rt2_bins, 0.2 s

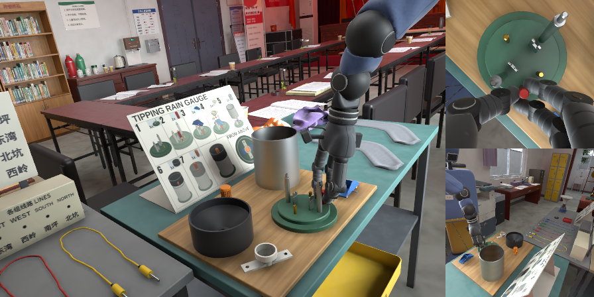R 639 102 64, 7 17 -98, 95 -30 2, 0, tips 0 -10 176, 15 14 179, -15 1 175. Camera 62 497 456, 90 -25 -35, -30 -94 -12

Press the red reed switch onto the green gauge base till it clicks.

0 128 128 128 128 128 128 255 128 128 128 128 128 127 128 128 128
